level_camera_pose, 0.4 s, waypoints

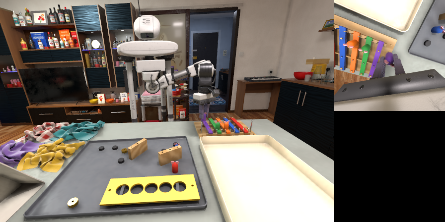R 178 281 722, 0 100 -1, -84 -1 -55, 23. Base. Camera 411, -1 33 95, 100 4 0
R545570430500600499416499445023 B500500500

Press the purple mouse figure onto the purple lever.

R554579436500600500428500431000
